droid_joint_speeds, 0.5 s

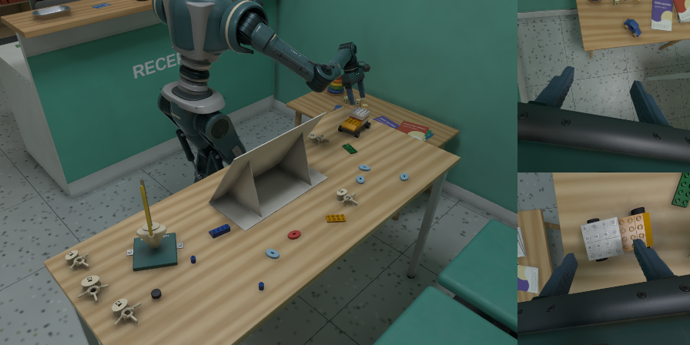R joints 38 47 -40 83 -144 97 102, 493 -437 135, 3 -36 -93, -99 -11 1, 78. L joints 61 44 -47 87 -118 78 9, 618 260 305, 49 -20 -85, -37 -93 1, 78. Torso joints 436. Base. Camera -1019 -1357 1006, 57 57 -59, 71 -70 0

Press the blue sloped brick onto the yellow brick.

[0.04, 0.03, -0.06, 0.01, 0.05, -0.01, 0.03, 0.29, 0.00, 0.00, 0.00, 0.00, 0.00, 0.00, 0.00, 0.29, 0.000, -0.001, 0.002, -0.019]
